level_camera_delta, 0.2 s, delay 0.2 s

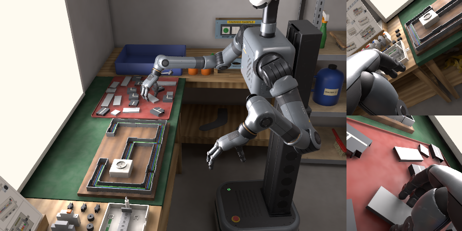R -169 1018 1799, -1 100 1, -79 0 -62, 42, tips 16 16 124, 26 76 124, 6 72 125, -13 40 67. L 163 815 964, 0 100 0, 100 0 3, 96, tips 17 13 122, 29 -106 123, 6 -107 125, -18 -107 121. Base. Camera 1839, -2 54 84, 100 4 0

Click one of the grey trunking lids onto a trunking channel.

R501506501500500499498t501500500i500495500m500501500r500500499 L499500501500500500500 B500500500
